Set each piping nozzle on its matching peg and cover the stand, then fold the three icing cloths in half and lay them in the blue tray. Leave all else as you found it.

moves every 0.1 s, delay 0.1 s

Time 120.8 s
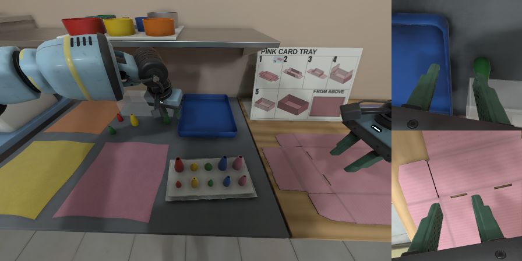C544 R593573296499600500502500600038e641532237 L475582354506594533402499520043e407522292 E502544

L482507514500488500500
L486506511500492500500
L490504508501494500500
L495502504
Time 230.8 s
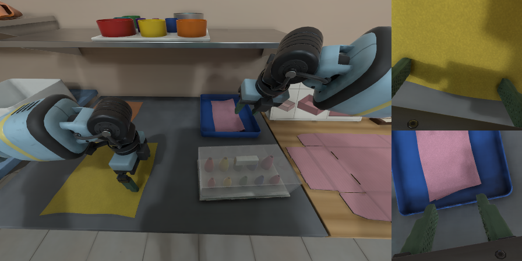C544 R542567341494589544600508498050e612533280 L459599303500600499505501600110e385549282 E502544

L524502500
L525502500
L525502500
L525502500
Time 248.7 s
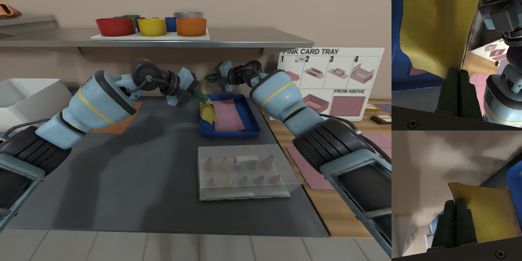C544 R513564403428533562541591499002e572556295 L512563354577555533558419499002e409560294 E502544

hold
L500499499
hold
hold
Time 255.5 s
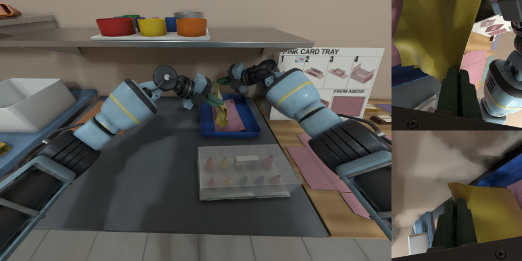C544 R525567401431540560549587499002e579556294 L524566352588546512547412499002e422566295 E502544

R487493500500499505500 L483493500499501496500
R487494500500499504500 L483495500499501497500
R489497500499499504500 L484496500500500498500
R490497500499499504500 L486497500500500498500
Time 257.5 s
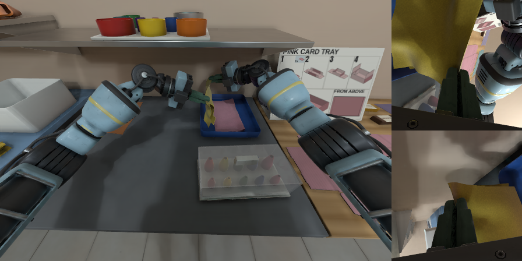C544 R517564401426534558541591499002e574555295 L513564352591541510541409499002e414569293 E502544

hold
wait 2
R500503500500500499500 L500503500
R501507500500500498500 L501507500
R504510500500500496500 L503510500500500502500
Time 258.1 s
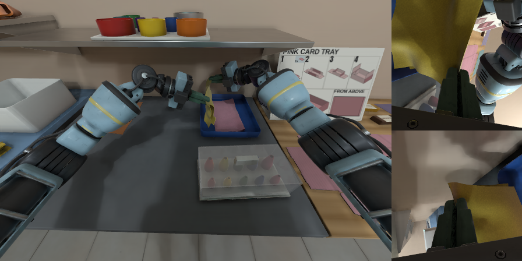C544 R517565401426535558542591499002e574556295 L513565352591541510541409499002e414569293 E502544

R506512501500500494500 L506511500500500503500
R508511500500500493500 L509510500500500503500
R510509500500500492500 L511509500500500504500
R514506500500500492500 L513507499500500504500
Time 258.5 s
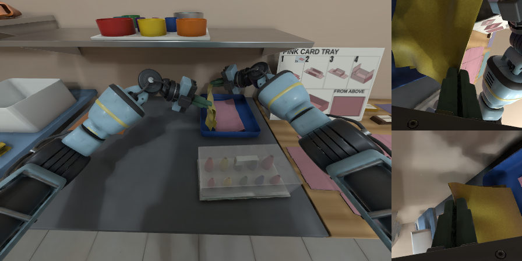C544 R521570401430542558551586499002e575555294 L517570352589545510546411499002e417569293 E502544

R516506500500500492500 L515506499500499504500
R517506500500500491500 L517506500500500505500
R515506500500500491500 L516506500500500505500
R515506500500501491500 L515506499500499505500
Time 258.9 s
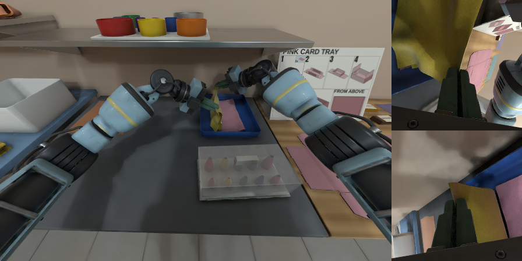C544 R528572401436551558562578499002e578553294 L524572352585552510552415499002e423567295 E502544

R514508500500501491500 L514507500500499505500
R513508500500500491500 L515507500501500505500
R513508500500500491500 L514509500501500506500
R513508500501501491500 L514509499500499506500
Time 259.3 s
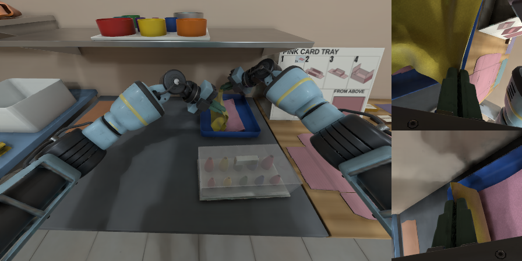C544 R534576401444559558572569499002e580552294 L530576352580558511559419498002e429564297 E502544

R512508500501501491500 L514508500500499505500
R512509500500501490500 L514508500501500505500
R511509500500500490500 L513509500501500505500
R511509500501500490500 L513509499500499505500
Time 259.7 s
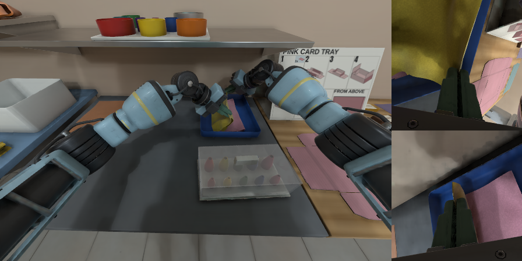C544 R539580401454566559582558499002e582551294 L536580352576564512565424498002e435562298 E502544

R512510500501501489500 L514510499500499505500
R512510500500501488500 L513509500501499505500
R511510500500500489500 L512510500501499505500
R509510500500500489500 L512510500501500505500
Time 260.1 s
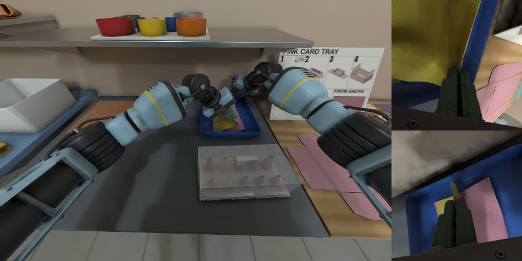C544 R544584401466572560590543499002e582550294 L542584352570570514571429499002e442560298 E502544

R510510500500500488500 L513510500501500505500
R510510500501500488500 L513510499501499505500
R510511500500501488500 L511510499500499505500
R509510500500501489500 L510510500500499504500
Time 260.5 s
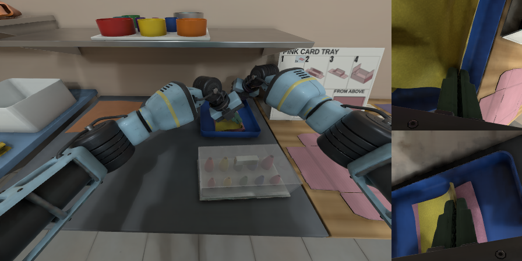C544 R549589401480577560597526498002e581549294 L547589351565575515576435498002e450558298 E502544

R506508500500500490500 L508508500501500504500
R505506500500500492500 L506506500501500503500
R503503500500500495500 L504504500
R501502500 L503502500500500501500
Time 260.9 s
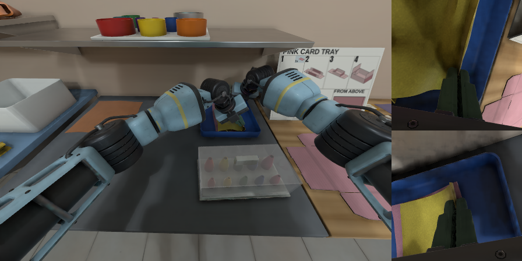C544 R551591401489579560599514498002e580549294 L550591352562577516578438498002e454557297 E502544

R500501500
hold
hold
R499498500500500502500 L498498500
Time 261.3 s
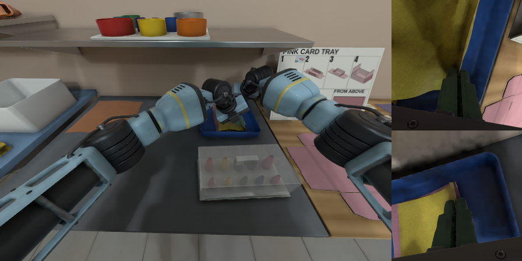C544 R551592401490579560599514498002e580549294 L551592352561578516579438498002e455557297 E502544

R497496500500500505500 L497496500500500498500
R495494500500500507500 L495494500500500497500
R494493500500500509500 L493493500499500497500
R492491501500500511500 L492490499499501496500
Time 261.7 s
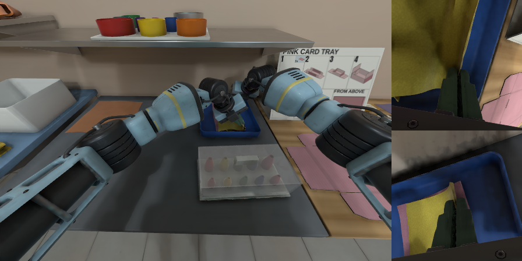C544 R549589401482578560597524498002e581549294 L549589352564575515576436498002e451558297 E502544

R492490500500500513500 L491490500499501496500
R491489500501500513500 L491489500499501495500
R491489500501500513500 L491489500499501495500
R490488501500499513500 L490489500499501495500
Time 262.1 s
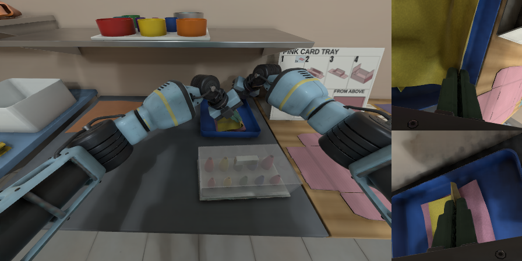C544 R545584401467572561590543498002e584551293 L544584352569571513572430498002e445559298 E502544

R490488501500499513500 L489488500499501495500
R489488500500500513500 L489488500499500495500
R489488500500500513500 L489487500499500495500
R488487500501500513500 L489487500499501494500
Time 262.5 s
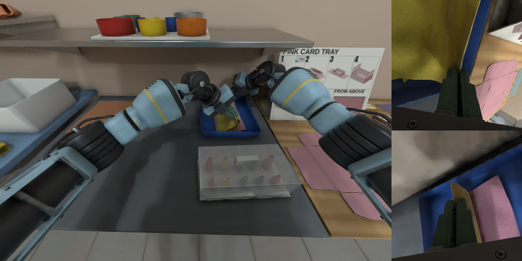C544 R540579401453564560580560499002e584552293 L540579352575566512566425499002e439560298 E502544

R487487500501500513500 L488487500500501492500
R488486500500500513500 L487486500500501492500
R487486500500500513500 L487486500499501492500
R486485501500500513500 L487485500499501492500
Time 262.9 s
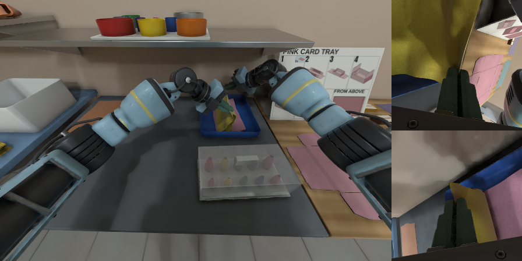C544 R535573401441553561567575499002e584554293 L534573352582556511557418499002e432563298 E502544

R486486501500500513500 L486486501499501492500
R486486500501500513500 L485487500499501492500
R486488500501500512500 L485488500500501492500
R485489500500500511500 L485488500500501493500
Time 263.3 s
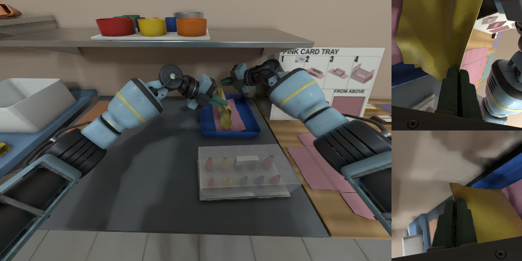C544 R528567401432541561551586499002e582556293 L528567352588546509547412499002e426566296 E502544

R485489500500500509500 L484488500499501493500
R485489500500500507500 L482489500499501494500
R484489500500500506500 L481490500500501495500
R483490500500500506500 L480490500500501496500
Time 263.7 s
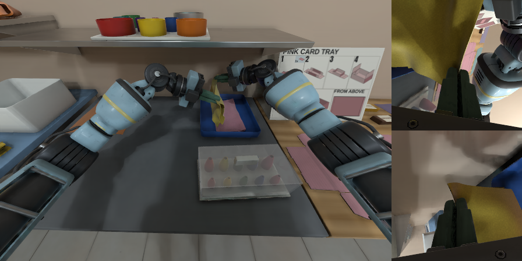C544 R522562401428533561541591499002e579556294 L520562352592538508539408499002e420568294 E502544

R483491500501500506500 L480492500500501496500
R484495501500500506500 L479495501500501496500
R482497501500500505500 L480497500499501496500
R481499500 L479499500
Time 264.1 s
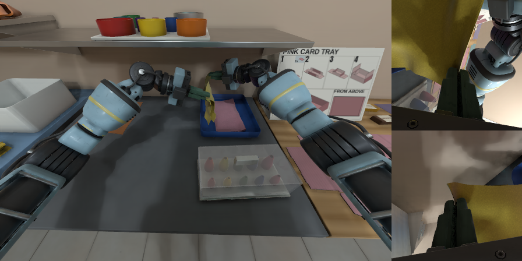C544 R514559401425526561533594500002e575557294 L511559352594533506533406499002e414570292 E502544

R481501500 L478501500500500500500
R480501500 L478501500
R479502500 L478501500500500501500
R480503500500500499500 L480503500500500502500
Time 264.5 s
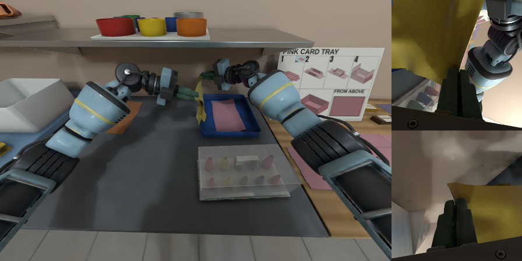C544 R505560401425526561532595500002e569557295 L501560352594533506534406499002e408571290 E502544

R482504501500500497500 L481504501500500503500
R484506501500500495500 L484507500500500504500
R487509500500501494500 L487509500500500505500
R491510500500501494500 L491510500500500505500
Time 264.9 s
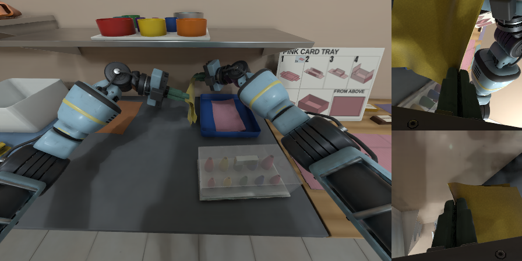C544 R498563402427531561539592499002e564555296 L494563353592539507539408499002e404570289 E502544

R494507500500500496500 L494507501500500504500
R497504500 L497504500
hold
hold
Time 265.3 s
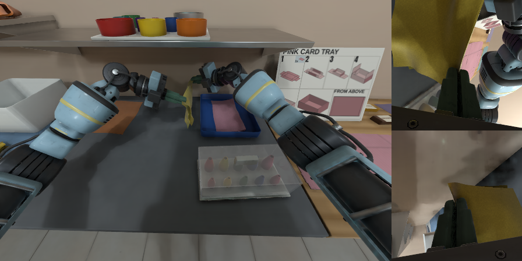C544 R496565402429533561542591499002e562554296 L492565353590542507542409499002e403570288 E502544

hold
hold
hold
hold
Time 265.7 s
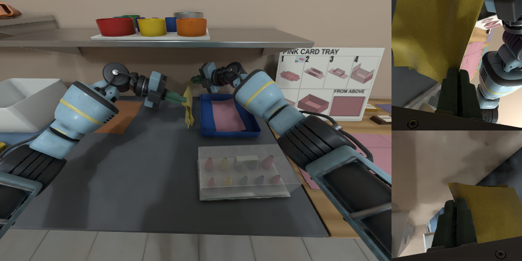C544 R496565401428533561542591499002e562554296 L492565353590542507542409499002e403570288 E502544

hold
hold
hold
hold
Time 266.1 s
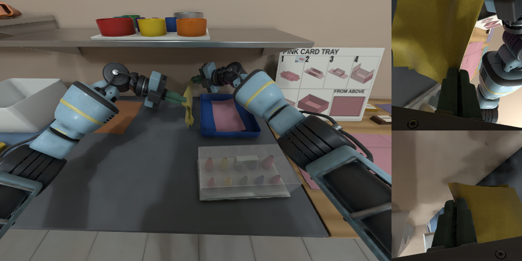C544 R496565402428533561542591499002e562554296 L492565353590542507542409499002e403570288 E502544

hold
R503500500 L503500500
R507500500500500499500 L507500500
R512502500 L512501500500500501500
R514502500500500499500 L514502500
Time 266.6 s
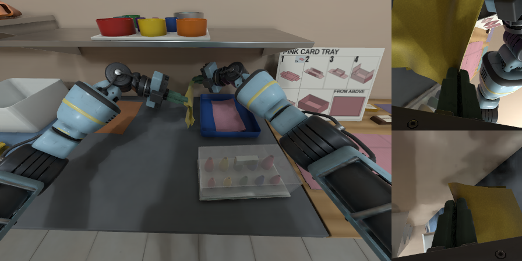C544 R499565402429534561543590499002e564554296 L495565353590543506543410499002e405569289 E502544

R516503500500500498500 L517503500500500501500
R518504500500500498500 L518504500500500502500
R518505500500500497500 L518505500500500503500
R518506500500500496500 L518505500500500503500
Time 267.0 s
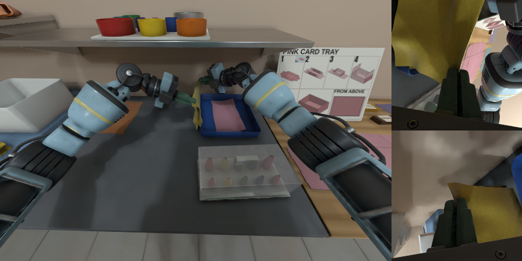C544 R507567401430537561546589499002e570555295 L503567353589546506546411499002e410569291 E502544

R517507500500500494500 L517506499501499504500
R516508500500500493500 L517508499501499505500
R515508500500500493500 L516510500500499505500
R516510500500500493500 L516510500500499505500
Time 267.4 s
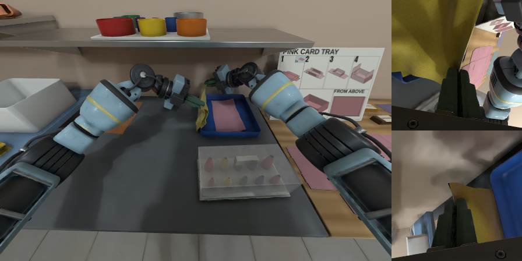C544 R514570401434543561554584499002e574555295 L510570352585551508552414499002e415567293 E502544

R516510500500500492500 L517509500501499505500
R516509500499500492500 L517509499501500505500
R516508500499500491500 L517509499500500505500
R515509500500500491500 L517509500500499504500
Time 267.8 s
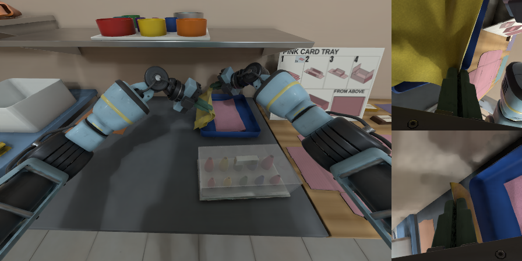C544 R521574401440552561564577499002e577554294 L518574352581558509558418499002e420566295 E502544

R515509500500500491500 L517509500500499504500
R516509500500500491500 L516508500501500504500
R516508500500500491500 L516508500501500504500
R515509499500500491500 L517509499500499504500
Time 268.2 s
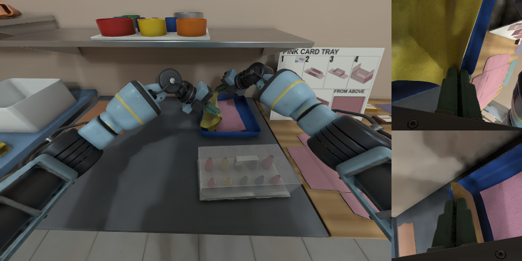C544 R528578401447559561574567499002e579553294 L525578352578562510563422498002e427564297 E502544

R515509500500500490500 L517509499500499505500
R516509500500500490500 L516509500501499505500
R515509500500500489500 L516509500501499504500
R515509500500500488500 L517509500501499504500
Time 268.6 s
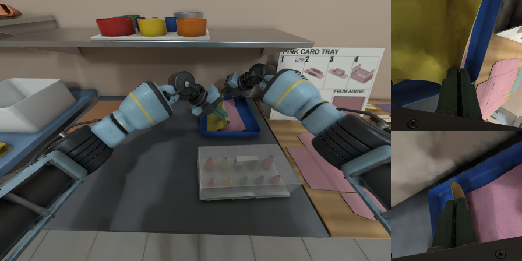C544 R535582401457567561584555499002e581551294 L533582352573567511568427498002e434563298 E502544

R515508500500500488500 L517508500501499505500
R516509500499500488500 L516508499501499505500
R515509500499500489500 L516509499501499504500
R513509500500500489500 L516510500501499504500
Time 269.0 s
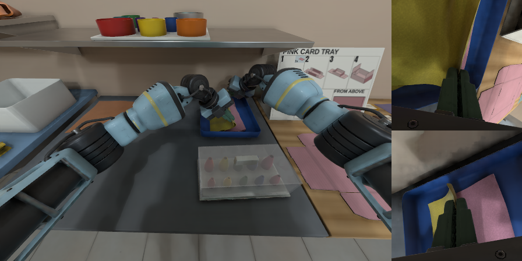C544 R542586401469574560592539499002e580550294 L540586352568572513573431498002e442561298 E502544

R515510500500501488500 L516509500501499504500
R514509500500501488500 L516508499501499504500
R512508500500500489500 L515508499501499504500
R510507500500500490500 L513507500501500504500
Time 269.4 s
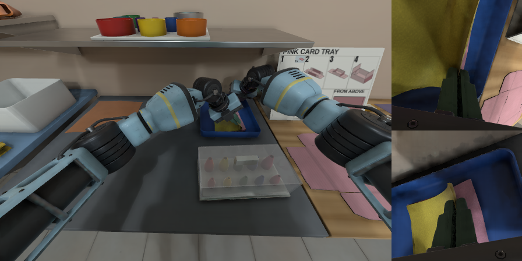C544 R548590401483578560597522499002e580549294 L547590351563576515577436499002e450559297 E502544

R509505500500500492500 L509505500501500503500
R506503500500500495500 L506503500
L503502500
L501501500
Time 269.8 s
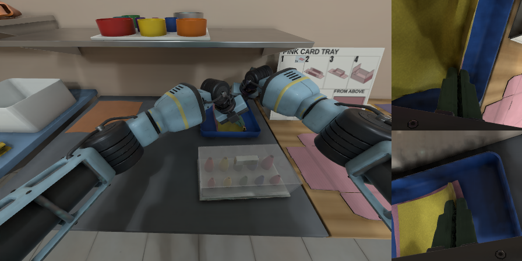C544 R551592401490579560599514499002e580549294 L550591351561577516578438498002e454558297 E502544

hold
hold
R500500500500500500516 L500500500500500501516
hold
L500500500500500500500
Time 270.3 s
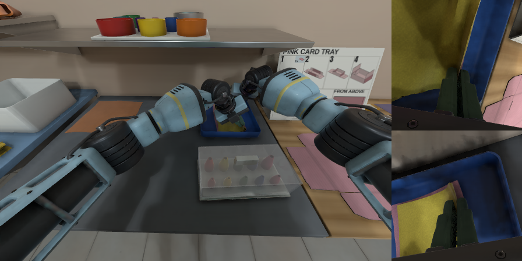C544 R551592401490579560599514498017e580549294 L550592351561578516579439498016e455558297 E502544

hold
hold
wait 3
R503501500500500499500 L502500500
R507501500 L505500500
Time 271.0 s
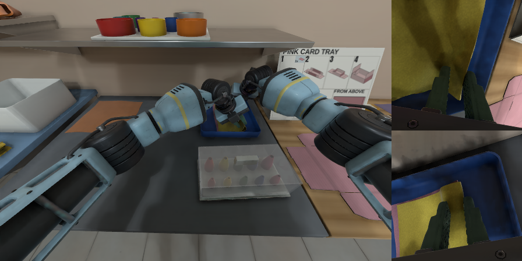C544 R551592401490579560599513498018e580549294 L550592352561578516579438498018e455558297 E502544

R510501500499500498500 L509499499
R511500500499500497500 L510499499
R511500500499500496500 L509499500
R510500499499500496500 L507498500
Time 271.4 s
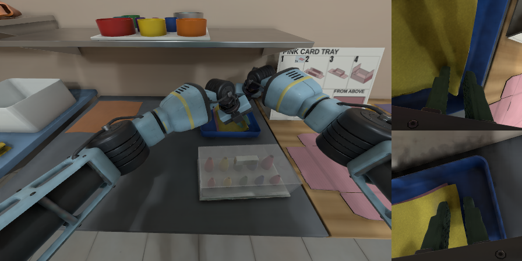C544 R556592401494580559600509498018e581548294 L554591351561578516579438498018e459557296 E502544

R506498498 L506496499500500499500
R505495496501500499500 L504493499501499498500
R504492494 L503491499501499498500
R502491493501500500500 L502490499
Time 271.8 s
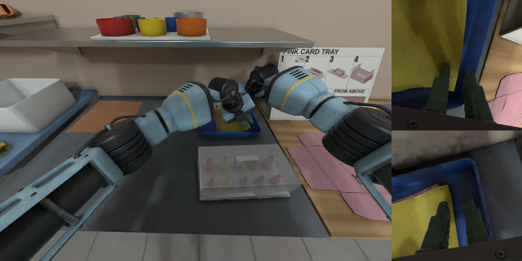C544 R558590399495580560600507498018e585547293 L556589351562576517578437498018e460556296 E502544

R501493494 L501492499500500499500
R500495496 L501494499
R500497498 L500497500500499499500
hold
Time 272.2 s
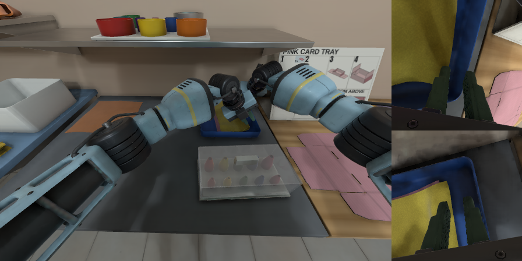C544 R558587397495580560600507498018e588546292 L557586350563575517577436499018e459555296 E502544

hold
hold
R499498495500500500532 L497494498501500500532
R499497490501500500500 L492487497501500501500
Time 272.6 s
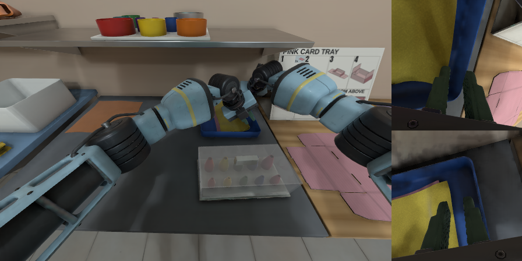C544 R558587396495580560600507499019e589546292 L556585350563575518577436498019e458555296 E502544

R499495484 L487482496501499502500
R498494479501500500500 L483480495502499503500
R498493477 L477483494502499503500
R497494477500500501500 L472487494502499504500
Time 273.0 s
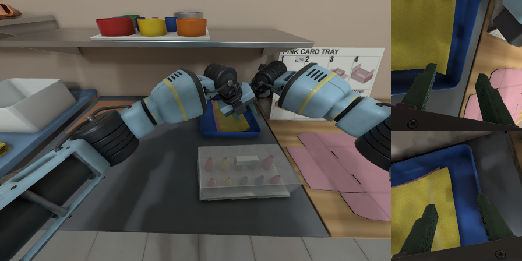C544 R557585388496579562600507498050e599545288 L548577348560577521579439498050e449551299 E502544

R496494478 L469491495501499505500
R496494479500500501500 L467493495501499506500
R497494480500500501500 L464494495501499506500
R497494481 L462494496501499506500
